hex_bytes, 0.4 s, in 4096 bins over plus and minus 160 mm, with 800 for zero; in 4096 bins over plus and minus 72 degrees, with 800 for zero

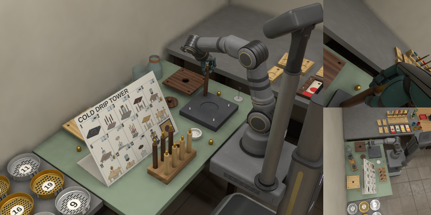R 203 1065 1565, 0 100 0, 80 0 60, 13, tips 12 25 105, 20 51 106, 5 51 105. Base. Camera 1237, 0 63 77, 100 1 0

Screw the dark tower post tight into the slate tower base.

8037FD806805809D02FFF8068057F28048047FB80080F800800800800
